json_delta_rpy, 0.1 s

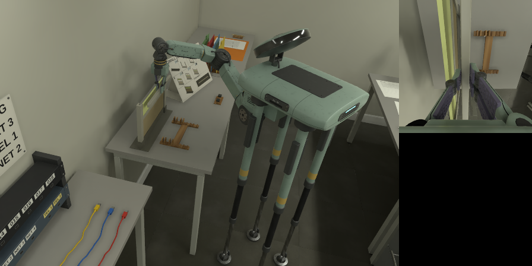R 671 264 281, -1 0 -100, -83 -56 1, 15. Base. Camera -634 1243 1188, 57 -57 -59, -67 -74 8

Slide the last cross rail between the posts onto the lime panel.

{"arm": {"position": {"x": 3.8, "y": 2.3, "z": 6.7}, "grip": 0.06}}
